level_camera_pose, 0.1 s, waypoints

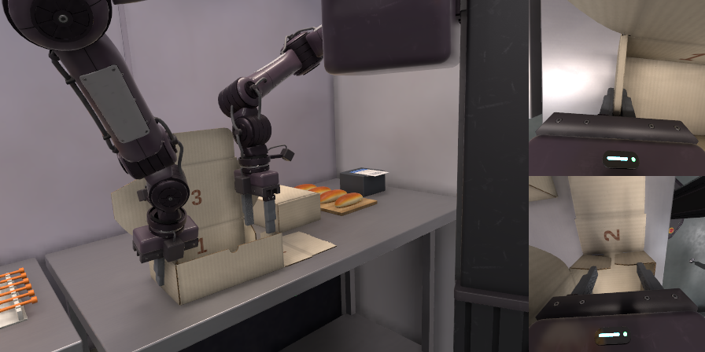R -31 280 851, 1 100 -1, 59 -1 -81, 72. L -220 336 729, -21 93 30, 82 0 58, 10. Base. Camera 367, -1 20 98, 100 7 0
R492570463501600499559499419072 L445584432479593530582500558010 B500500500

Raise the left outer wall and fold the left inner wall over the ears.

R493572463500600500559500419073 L445589432478593530581500559008
